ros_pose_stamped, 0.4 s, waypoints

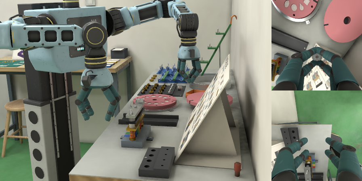R 403 -299 991, 0 0 -100, -94 -35 0, 45, tips 19 -31 131, 19 30 131, -19 30 131, -19 -30 131. L 436 230 984, 1 1 -100, 72 69 1, 0, tips 19 3 131, 19 -3 131, -19 -4 131, -19 6 131. Base. Camera 1009 -1029 1302, -53 81 -25, 84 54 -4
right_pose: {position: {x: 0.4034, y: -0.2991, z: 0.9911}, orientation: {x: -0.821, y: 0.572, z: -0.002, w: 0.000}}
right_gripper: {position: 0.0447}
right_thumb: {thumb_x: 0.0185, thumb_y: -0.0307, thumb_z: 0.1314}
right_index: {index_x: 0.0186, index_y: 0.0303, index_z: 0.1311}
right_middle: {middle_x: -0.0186, middle_y: 0.0302, middle_z: 0.1307}
right_ring: {ring_x: -0.0186, ring_y: -0.0298, ring_z: 0.1308}
left_pose: {position: {x: 0.4360, y: 0.2303, z: 0.9835}, orientation: {x: 0.391, y: 0.920, z: 0.007, w: 0.000}}
left_gripper: {position: 0.0000}
left_thumb: {thumb_x: 0.0191, thumb_y: 0.0029, thumb_z: 0.1306}
left_index: {index_x: 0.0186, index_y: -0.0033, index_z: 0.1308}
left_middle: {middle_x: -0.0186, middle_y: -0.0041, middle_z: 0.1305}
left_ring: {ring_x: -0.0186, ring_y: 0.0057, ring_z: 0.1305}
base: {forward: 0.0000, left: 0.0000, turn_left: 0.000}

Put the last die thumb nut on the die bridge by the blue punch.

right_pose: {position: {x: 0.4033, y: -0.2993, z: 0.9912}, orientation: {x: -0.821, y: 0.572, z: -0.002, w: 0.000}}
right_thumb: {thumb_x: 0.0185, thumb_y: -0.0306, thumb_z: 0.1314}
right_index: {index_x: 0.0186, index_y: 0.0306, index_z: 0.1312}
right_middle: {middle_x: -0.0186, middle_y: 0.0306, middle_z: 0.1308}
right_ring: {ring_x: -0.0186, ring_y: -0.0299, ring_z: 0.1308}
left_pose: {position: {x: 0.4170, y: 0.0959, z: 0.9911}, orientation: {x: 0.270, y: 0.963, z: 0.003, w: -0.002}}
left_thumb: {thumb_x: 0.0190, thumb_y: -0.0021, thumb_z: 0.1284}
left_index: {index_x: 0.0186, index_y: 0.0052, index_z: 0.1265}
left_middle: {middle_x: -0.0186, middle_y: 0.0043, middle_z: 0.1265}
left_ring: {ring_x: -0.0186, ring_y: -0.0028, ring_z: 0.1265}
base: {forward: -0.0001, left: -0.0002, turn_left: 0.000}
